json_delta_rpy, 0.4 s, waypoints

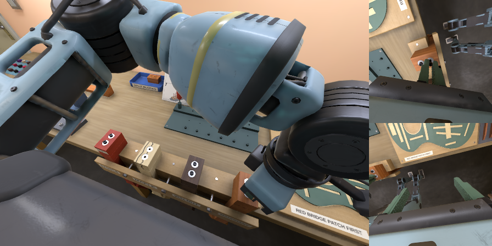R 291 -365 302, 0 0 -100, 0 -100 0, 110. L 317 -82 139, 0 1 -100, -87 50 0, 9. Base. Head 20 48. Camera 189 27 446, 63 23 -74, 34 -94 0

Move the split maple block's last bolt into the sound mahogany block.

{"right": {"position": {"x": 0.0, "y": 0.1, "z": 0.1}}, "left": {"position": {"x": 0.0, "y": 0.0, "z": -14.0}, "rotation": {"roll": 0.0, "pitch": 0.0, "yaw": -23.0}, "grip": 0.00}, "base": {"forward": 0.0, "left": 0.4, "turn_left": 0.0}, "head": {"pan": -0.1, "tilt": 0.0}}
